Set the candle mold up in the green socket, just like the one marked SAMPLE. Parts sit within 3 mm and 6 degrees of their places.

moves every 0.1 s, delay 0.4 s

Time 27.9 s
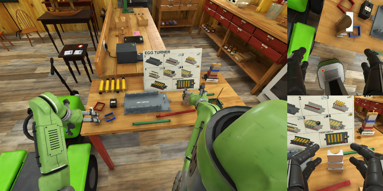C547 R576647394505541591600500495069t518457647i518542647m482543647r482458647e541648272 L427649341512595529591478534126t518574647i518426647m482426647r482574647e440623256

R500527505
R500520503
R500513502
R500506500
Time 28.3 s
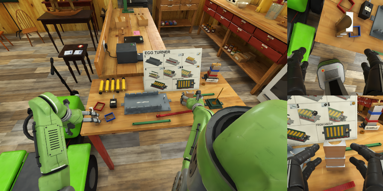C547 R576661397505541591600500495069t518457647i518542647m482543647r482458647e541649271 L427649341512595529591478534126t518574647i518426647m482426647r482574647e440623256

hold
hold
Rt500503500i500497500m500497500r500503500
R500499499t500508500i500492500m500492500r500508500
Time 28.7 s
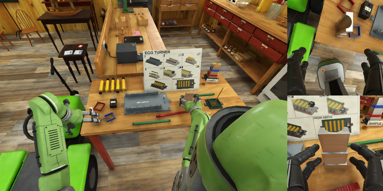C547 R576669399505541591600500495069t518457647i518542647m482543647r482458647e541649272 L427649340512595529591478534126t518574647i518426647m482426647r482574647e440623256

Rt500512500i500488500m500488500r500512500
Rt500512500i500489500m500488500r500511500
Rt500506498i500491498m500491498r500509498
Rt500514496i500479494m500479494r500521494
Rt500523492i500466487m500466488r500534487
Rt500525492i500464487m500465487r500536486
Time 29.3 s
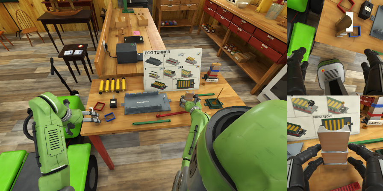C547 R576669399505541591600500495055t518465647i518536647m482536647r482465647e541649272 L427649341512595529591478534126t518574647i518426647m482426647r482574647e440623256

Ri500465487
Rr500535487
hold
hold
R500491498
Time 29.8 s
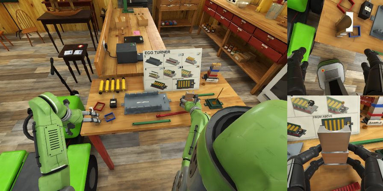C547 R576669399505541591600500495048t518468646i518532646m482532646r482468646e541649272 L427649340512595529591478534126t518574647i518426647m482426647r482574647e440623256

R502483497
R510475491501499500500
R519473483501497500500
R530475477500496500500
R540480475500495500500
R548487480500495500500
R552494486500495500500
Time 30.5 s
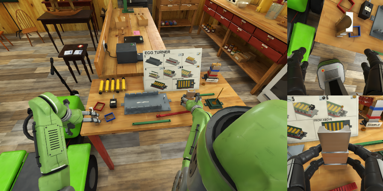C547 R578664398504541591600500495048t518468646i518532646m482532646r482468646e541649272 L427649340512595529591478534126t518574647i518426647m482426647r482574647e440623256

R553497491500495500500
R553498494500495500500
R552498502500496500500
R548499509500497500500
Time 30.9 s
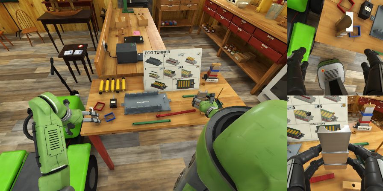C547 R593657389498541591600500502048t518468646i518532646m482532646r482468646e546648274 L427649341512595529591478534126t518574647i518426647m482426647r482574647e440623256

R536503516
R521508518
R507510516
R500508511
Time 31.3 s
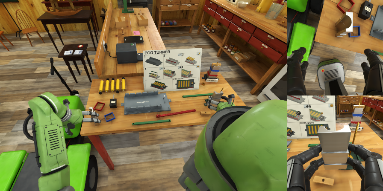C547 R614657388492540591600501509048t518468646i518532646m482532646r482468646e560644283 L427649340512595529591478534126t518574647i518426647m482426647r482574647e440623256

R498505505500500499500
R499500501500500499500
hold
hold
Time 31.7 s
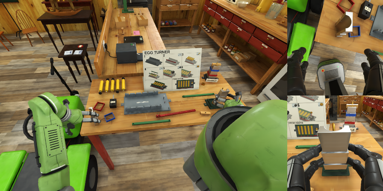C547 R625660395490540591599501511048t518468646i518532646m482532646r482468646e570639290 L427649340512595529591478534126t518574647i518426647m482426647r482574647e440623256

R499500499
R498502500499500500500
R498503500
R499504499
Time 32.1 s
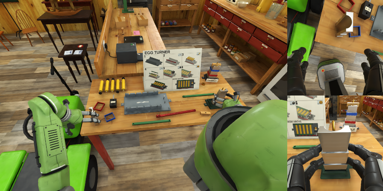C547 R625661397490541591599500511048t518468646i518532646m482532646r482468646e570639291 L427649340512595529591478534126t518574647i518426647m482426647r482574647e440623256

R499504498
R500504497
R500504497
R500504498
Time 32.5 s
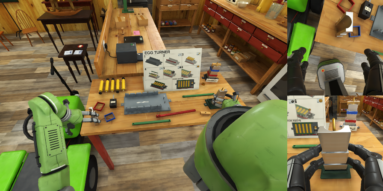C547 R624663397490541590599500511048t518468646i518532646m482532646r482468646e570638291 L427649340512595529591478534126t518574647i518426647m482426647r482574647e440623256

hold
hold
hold
hold
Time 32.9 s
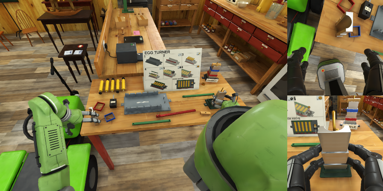C547 R624665397490541590599500511048t518468646i518532646m482532646r482468646e570639291 L427649340512595529591478534126t518574647i518426647m482426647r482574647e440623256

R499500498t500518495i500473492m500473492r500527492
Rt500506498i500490498m500491498r500510498
Rt500499500i500501500m500501500r500499500
Rt500499500i500501500m500501500r500499500
Rt500499500i500501500m500501500r500499500
Rt500498500i500501500m500501500r500498500
Rt500494500i500505500m500505500r500494500
Ri500506500m500506500r500493500
Rr500496500
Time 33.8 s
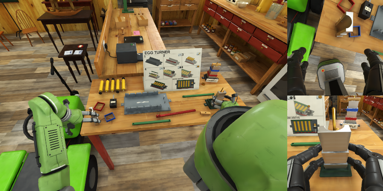C547 R624666397490541591599500511052t518466646i518534646m482534646r482466646e570639291 L427649340512595529591478534126t518574647i518426647m482426647r482574647e440623256

R500498499i500502500m500502500
hold
hold
hold
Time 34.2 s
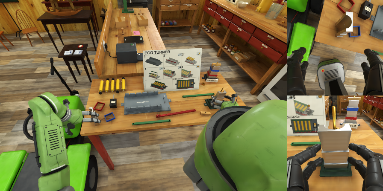C547 R624666397490542590599500511062t518461646i518539646m482539646r482461646e570639291 L427649340512595529591478534126t518574647i518426647m482426647r482574647e440623256

R500495492t500497500i500503500m500503500r500497500 L501499501504499504500t500494500i500506500m500506500r500494500
R501491485 L504500503508497508500t500489500i500511500m500511500r500489500
R505486476 L507500505514495513500t500489500i500512500m500512500r500488500
R509482470500501500500 L509499507520493518500t500491500i500511500m500511500r500489500
R516479465500502500500 L511500509525492521500t500494500i500511500m500511500r500489500
R522478463500502500500 L512500510528492523500t500495500i500511500m500511500r500489500
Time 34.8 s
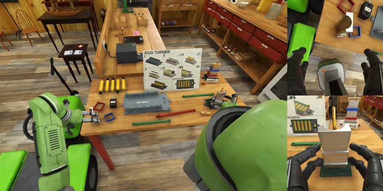C547 R624666396490542590599500511065t518460646i518541646m482541646r482460646e570639291 L427649341510595531592479534126t518572647i518428647m482428647r482572647e441624255

R524478466500502500500 L511500510530493523500t500495500i500511500m500511500r500489500
R522481470500502500500 L510500509532494523500t500493500i500511500m500511500r500489500
R516486478500502500500 L508500508533497521500t500492500i500510500m500510500r500490500
R510490485 L506500508533502521500t500491500i500505500m500505500r500495500
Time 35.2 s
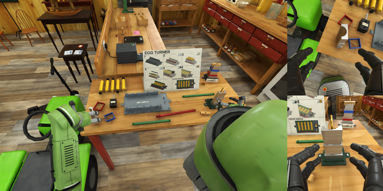C547 R628659385492542590600500509069t518457646i518543646m482543646r482458646e569641286 L430649345485584553592491539100t518559647i518443647m482443647r482557647e448634244

R504494493 L502499508531509520500t500491500i500504500m500504500r500496500
R501497497 L499498507529517518500t500500499i500501500m500501500r500499500
L496498506523523515500t500495500i500515498m500515498r500485498
L494499505518527513500t500498500i500501500m500501500r500499500
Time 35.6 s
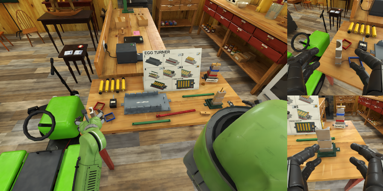C547 R637652373495542591600500506069t518457646i518543646m482543646r482458646e572640283 L432648350459546579589502546078t518551647i518456647m482456647r482543647e453643228

L491497505515528512500t500495500
L491495504514528511500
L493494506510530510500
Re500501500 L493492508502533510500e478486540
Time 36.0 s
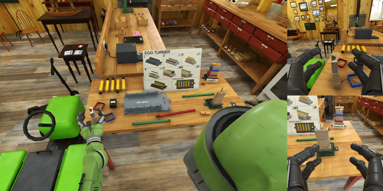C547 R638651371495542591600500506069t518457646i518543646m482543646r482458646e573639282 L433646354471503596595509529067t518545647i518462647m482462647r482538647e452648217

L493491510492534511500
L494491510482532511500
L494490510477528512500
L494490509474525513500
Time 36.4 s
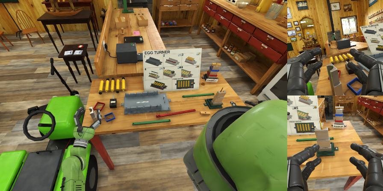C547 R638651371495542591600500506069t518457646i518543646m482543646r482458646e573639282 L432643357511483598597522493063t518540647i518461647m482461647r482539647e450645223

L493493509472524514500
L492496511471522515500
L491500512472520515500
L492504510474518514500
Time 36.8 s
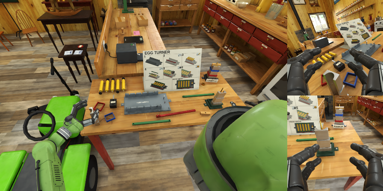C547 R638651371495542591600500506069t518457646i518543646m482543646r482458646e573640282 L432641361554505584580529448064t518540647i518460647m482460647r482540647e438636241

L493505507478514512500
L495504504485509509500
L498501501491505506500
hold
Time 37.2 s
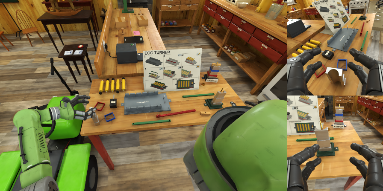C547 R638651371495542591600500506069t518457646i518543646m482543646r482458646e573640282 L430641364571544555554515417064t518540647i518460647m482460647r482540647e425618264

L499499498499501501500
L499500498
hold
hold
